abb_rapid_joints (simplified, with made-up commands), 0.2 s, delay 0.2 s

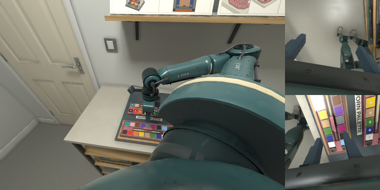R joints 61 96 -75 139 -99 78 15, 263 -344 169, 0 1 -100, 50 -86 -1, 45. L joints -5 120 15 118 121 -83 32, 347 350 357, 0 0 -100, 0 -100 0, 110. Torso joints 494. Base. Head -52 41. Camera 81 -66 590, 47 -59 -66, -78 -62 0
T_ROB_R: MoveAbsJ [60.6,95.6,-75.0,139.4,-98.7,78.5,14.9], v10, fine, tool0;
T_ROB_R: g_MoveTo 45.3;
T_ROB_L: MoveAbsJ [-5.1,120.5,15.3,118.2,120.9,-83.3,32.0], v10, fine, tool0;
T_ROB_L: g_MoveTo 110.0;
Set_torso [494.2];
Set_base [0.0,0.0,0.0];
Set_head [-51.7,41.3];

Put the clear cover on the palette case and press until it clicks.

Stop;
